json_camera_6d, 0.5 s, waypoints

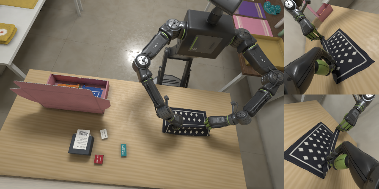R 205 187 1026, -10 49 86, 99 11 5, 0, tips 13 39 125, 24 50 126, 4 52 126, -12 47 122, -28 49 109. L 444 198 1048, -11 48 87, 99 13 5, 0, tips 16 -45 122, 21 -56 125, 5 -53 124, -12 -51 122, -27 -53 109. Base. Camera 1082, 10 -42 -90
{"right": {"position": [0.205, 0.187, 1.026], "rotation": [0.073, -0.863, 0.500, 0.993, 0.111, 0.046], "gripper": 0.000, "thumb": [0.013, 0.039, 0.125], "index": [0.024, 0.050, 0.126], "middle": [0.004, 0.052, 0.126], "ring": [-0.012, 0.047, 0.122], "little": [-0.028, 0.049, 0.109]}, "left": {"position": [0.444, 0.198, 1.048], "rotation": [0.085, -0.869, 0.487, 0.991, 0.126, 0.053], "gripper": 0.000, "thumb": [0.016, -0.045, 0.122], "index": [0.021, -0.056, 0.125], "middle": [0.005, -0.053, 0.124], "ring": [-0.012, -0.051, 0.122], "little": [-0.027, -0.053, 0.109]}, "base": [0.000, 0.000, 0.000]}

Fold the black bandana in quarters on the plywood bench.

{"right": {"position": [0.206, 0.161, 1.066], "rotation": [0.071, -0.864, 0.498, 0.993, 0.107, 0.043], "gripper": 0.000, "thumb": [0.017, 0.061, 0.116], "index": [0.020, 0.038, 0.121], "middle": [0.005, 0.044, 0.122], "ring": [-0.012, 0.047, 0.122], "little": [-0.028, 0.049, 0.109]}, "left": {"position": [0.446, 0.169, 1.089], "rotation": [0.090, -0.870, 0.485, 0.990, 0.131, 0.052], "gripper": 0.000, "thumb": [0.017, -0.057, 0.117], "index": [0.021, -0.047, 0.122], "middle": [0.005, -0.051, 0.123], "ring": [-0.012, -0.051, 0.122], "little": [-0.027, -0.054, 0.109]}, "base": [0.000, 0.000, 0.000]}
